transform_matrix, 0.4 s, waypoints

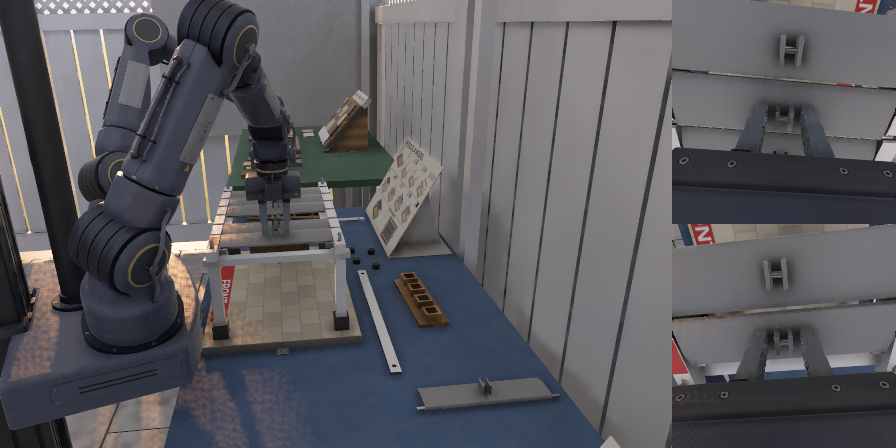R 365 39 1020, 0 0 -100, 96 -30 0, 34. L 440 284 1019, 0 0 -100, -96 30 0, 34. Base. Camera 74 -986 1428, 36 86 -35, 92 -39 -2
right matrix: 0.296 0.955 -0.003 0.365 0.955 -0.296 0.004 0.039 0.003 -0.004 -1.000 1.020; gripper: 0.034
left matrix: -0.295 -0.955 -0.002 0.440 -0.955 0.295 -0.004 0.284 0.005 0.001 -1.000 1.019; gripper: 0.034
base: 0.000 0.000 0.000

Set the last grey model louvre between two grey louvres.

right matrix: 0.304 0.953 0.004 0.366 0.953 -0.304 0.004 0.037 0.005 0.003 -1.000 1.045
left matrix: -0.295 -0.955 -0.001 0.440 -0.955 0.295 -0.003 0.285 0.003 0.000 -1.000 1.042
